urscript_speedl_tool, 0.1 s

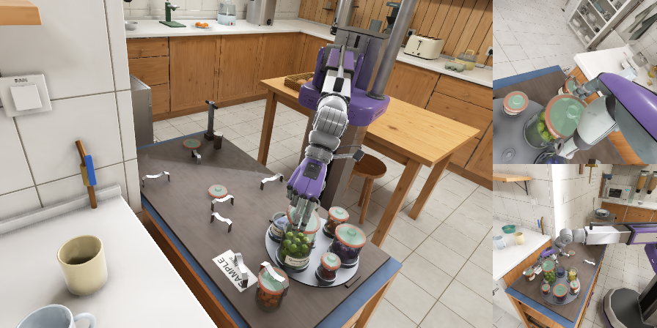R 200 492 566, 0 100 1, -43 1 -90, 82, tips 16 -1 122, 23 95 122, 6 97 123, -8 28 64, -17 31 56. Base. Camera 674, 6 54 84, 99 -11 0

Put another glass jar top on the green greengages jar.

speedl(in_tool([0.006, -0.002, 0.070, 0.00, 0.00, 0.00]), a=5)
rq_move(71)
set_thumb([0.000, 0.000, 0.000])
set_index([0.000, 0.000, 0.000])
set_middle([0.000, 0.000, 0.000])
set_ring([0.000, 0.000, 0.000])
set_little([0.000, 0.000, 0.000])
set_base([0.000, 0.000, 0.00])
